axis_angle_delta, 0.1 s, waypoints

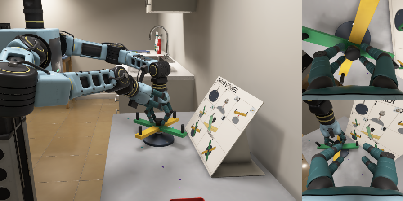R 471 -156 230, 65 57 -50, 66 -75 1, 46, tips 19 -31 131, 19 31 131, -19 31 131, -19 -31 131. L 516 10 96, 0 0 -100, 86 -50 0, 35, tips 18 26 131, 19 -26 131, -19 -26 131, -19 25 131. Base. Camera 320 -1037 502, 15 95 -29, 99 -15 1

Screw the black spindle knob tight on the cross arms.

right position: 0.0 0.0 0.0; rotation: -0.72 0.69 -0.02 0.6; gripper: 4.6; thumb: 0.0 0.0 0.0; index: 0.0 0.0 0.0; middle: 0.0 0.0 0.0; ring: 0.0 0.0 0.0
left position: -0.1 0.0 -0.1; rotation: 0.00 0.00 1.00 54.8; gripper: 3.5; thumb: 0.0 0.0 0.1; index: 0.0 -0.1 -0.1; middle: 0.0 0.0 0.1; ring: 0.0 0.0 0.1
base: 0.0 0.1 0.0
